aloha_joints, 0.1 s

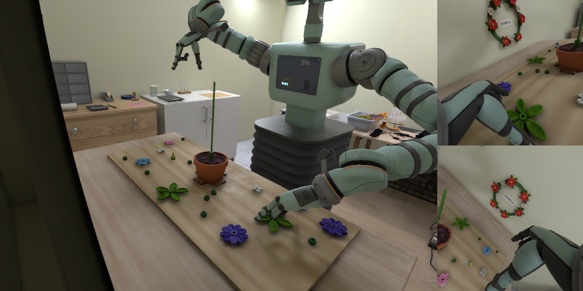R joints 111 71 -79 118 -128 93 -134, 484 -151 1151, 0 0 -100, 100 0 0, 61, tips 13 -11 103, 13 89 104, 5 37 63. L joints 30 67 -35 91 110 -47 15, 507 295 864, -13 -48 -87, -97 25 0, 66, tips 13 16 101, 13 -89 104, 5 -37 63. Torso joints 260. Camera 901 557 1207, -58 -72 -37, -79 61 5
[0.526, 1.166, -0.608, 1.590, 1.923, -0.823, 0.268, 0.82, 0.013, 0.016, 0.101, 0.013, -0.089, 0.104, 0.005, -0.037, 0.063, 1.930, 1.233, -1.378, 2.056, -2.241, 1.629, -2.331, 0.75, 0.013, -0.011, 0.103, 0.013, 0.089, 0.104, 0.005, 0.037, 0.063, 0.260]

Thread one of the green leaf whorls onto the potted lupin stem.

[0.518, 1.139, -0.624, 1.587, 1.882, -0.795, 0.269, 0.83, 0.013, 0.017, 0.101, 0.013, -0.089, 0.104, 0.005, -0.037, 0.063, 1.931, 1.233, -1.378, 2.056, -2.241, 1.629, -2.330, 0.76, 0.013, -0.010, 0.103, 0.013, 0.089, 0.104, 0.005, 0.037, 0.063, 0.260]
